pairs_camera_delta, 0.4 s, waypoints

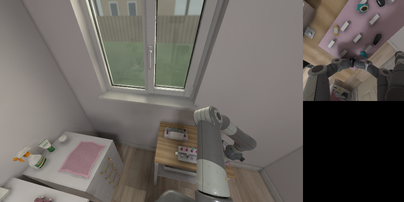R 592 471 809, 1 78 62, 90 -28 33, 6, tips 0 -18 158, 30 119 162, 0 12 159, -30 118 163. Base. Camera 891, 0 -79 -62

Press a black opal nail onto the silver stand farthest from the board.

position x=+0 y=-17 z=-13 grip=-6 thumb thumb_x=+0 thumb_y=+3 thumb_z=-1 index index_x=+0 index_y=-4 index_z=+3 middle middle_x=+0 middle_y=-4 middle_z=-1 ring ring_x=+0 ring_y=-3 ring_z=+2 | base forward=+0 left=+0 turn_left=+0.0
